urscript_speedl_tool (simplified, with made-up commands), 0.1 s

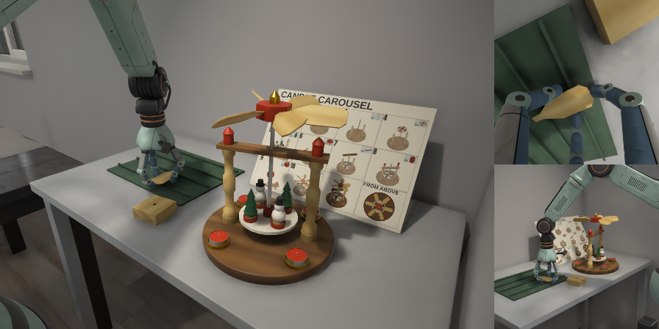R -231 370 750, 0 100 0, -100 0 -2, 49, tips 0 -33 146, 27 16 146, -28 16 146. Base. Camera 399, 0 40 92, 100 -1 0

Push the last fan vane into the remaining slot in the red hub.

speedl(in_tool([0.000, -0.002, -0.079, 0.00, 0.00, 0.00]), a=5)
rq_move(195)
set_thumb([0.000, 0.000, 0.000])
set_index([0.000, 0.000, 0.000])
set_middle([0.000, 0.000, 0.000])
set_base([0.000, 0.000, 0.00])
